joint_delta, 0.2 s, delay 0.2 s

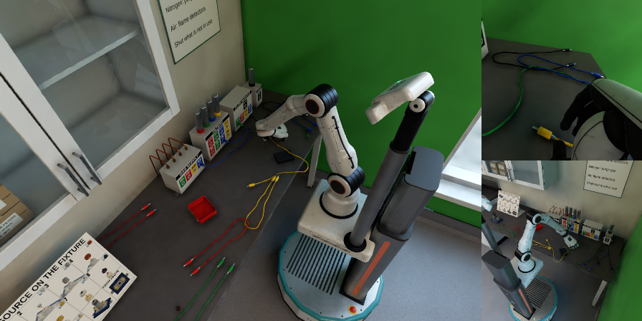R joints 16 24 118 -79 52 142, 559 -292 874, 34 -14 -93, -39 -92 0, 9, tips 25 45 155, 25 88 157, 9 62 105, -14 57 94, -30 56 84. Torso joints 508. Base. Camera -8 830 2049, 39 -55 -73, -85 -51 -7

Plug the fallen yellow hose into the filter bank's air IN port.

R509520475503498489499t500500500i500500500m500500500r500500500l500499501
